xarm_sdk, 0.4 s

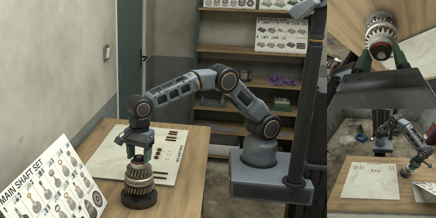R 517 318 179, 0 0 -100, 95 -32 0, 56. Base. Camera 268 1510 793, 13 -93 -34, -99 -15 2
arm.set_servo_cartesian([516.9, 318.0, 178.8, -179.9, 0.0, 71.1])
arm.set_gripper_position(506)
base.move(0.0, 0.0, 0.0)

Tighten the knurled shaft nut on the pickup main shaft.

arm.set_servo_cartesian([518.2, 323.1, 217.3, -179.9, 0.0, 71.1])
base.move(0.1, 0.0, 0.0)
